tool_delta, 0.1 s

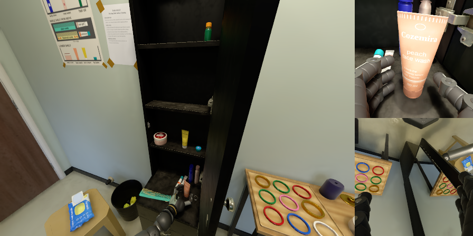R 298 192 52, -24 93 30, -97 -20 -16, 126, tips 0 -75 145, 23 74 147, 0 74 147, -23 74 147. L 54 774 502, 53 26 81, 84 -1 -55, 58, tips 0 39 145, 23 -38 147, 0 -37 147, -23 -37 146. Base. Head 17 25. Camera 817, 0 42 91, 100 0 0

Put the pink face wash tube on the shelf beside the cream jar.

R500500500 L500500501500500500501t500501500i500500500m500499500
